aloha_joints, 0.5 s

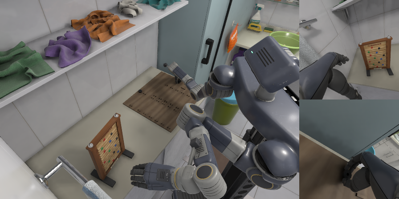R joints 86 46 -24 44 -18 -76 75, 118 -781 806, 0 0 -100, -76 -65 0, 21, tips 16 28 124, 24 64 126, 6 65 125, -10 40 61, -21 40 54. L joints -43 99 64 115 -53 -116 -61, 464 166 1199, 15 -35 -92, -95 19 -22, 96, tips 15 12 123, 21 -106 124, 4 -106 125, -13 -107 122, -28 -104 102. Torso joints 608. Base. Camera 505 461 1852, -8 -71 -70, -99 11 0
[-0.748, 1.732, 1.108, 2.008, -0.927, -2.018, -1.072, 1.00, 0.015, 0.012, 0.123, 0.021, -0.106, 0.124, 0.004, -0.106, 0.125, -0.013, -0.107, 0.122, -0.028, -0.104, 0.102, 1.508, 0.808, -0.421, 0.766, -0.321, -1.324, 1.308, 0.22, 0.016, 0.028, 0.124, 0.024, 0.064, 0.126, 0.006, 0.065, 0.125, -0.010, 0.040, 0.061, -0.021, 0.040, 0.054, 0.608, 0.000, 0.000, 0.000]

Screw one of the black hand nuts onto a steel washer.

[-0.746, 1.732, 1.110, 2.007, -0.926, -2.018, -1.073, 1.00, 0.015, 0.012, 0.123, 0.021, -0.106, 0.124, 0.004, -0.106, 0.125, -0.013, -0.107, 0.122, -0.028, -0.104, 0.102, 1.531, 0.750, -0.467, 1.043, -0.280, -1.471, 1.165, 0.07, 0.017, 0.043, 0.120, 0.023, 0.056, 0.123, 0.006, 0.057, 0.122, -0.010, 0.042, 0.056, -0.021, 0.041, 0.052, 0.608, 0.000, 0.000, 0.000]
